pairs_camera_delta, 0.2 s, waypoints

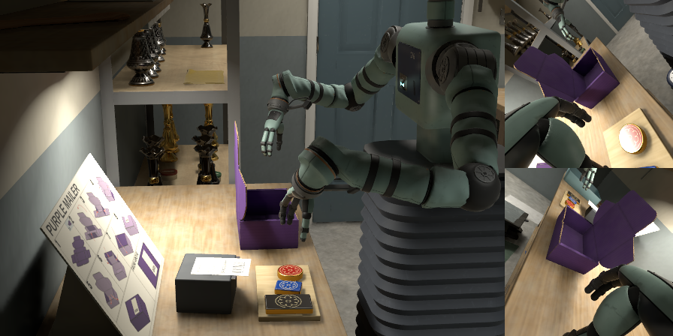R 63 -54 1871, 0 95 30, -47 27 -84, 55, tips 13 5 105, 18 73 105, 3 73 105. L 88 123 1310, -12 95 29, 33 31 -89, 71, tips 13 2 104, 18 -81 105, 4 -83 105. Base. Camera 1452, 0 -95 -30

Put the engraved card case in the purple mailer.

R: position x=-1 y=+0 z=+1 rotation rx=-0.3 ry=+0.0 rz=+0.0 grip=+1 thumb thumb_x=+0 thumb_y=+0 thumb_z=+0 index index_x=+0 index_y=+0 index_z=+0 middle middle_x=+0 middle_y=+1 middle_z=+0 | L: position x=-37 y=+55 z=-73 rotation rx=-2.5 ry=+13.1 rz=+10.2 grip=-2 thumb thumb_x=+0 thumb_y=+0 thumb_z=+0 index index_x=+0 index_y=+0 index_z=+0 middle middle_x=+0 middle_y=+2 middle_z=+0 | base forward=+0 left=+0 turn_left=+0.0
